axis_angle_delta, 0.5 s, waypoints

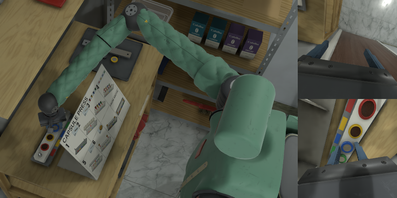R 779 -161 59, -1 0 -100, 83 56 0, 43. L 888 232 208, 0 0 -100, 0 100 0, 110. Base. Camera 287 568 1635, 7 -54 -84, -96 -27 10

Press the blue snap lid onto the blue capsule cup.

right position: 0.0 -0.1 1.0; rotation: -0.12 -0.99 0.04 0.5; gripper: 2.2
left position: 0.0 0.0 0.0
base: 0.0 0.0 0.0
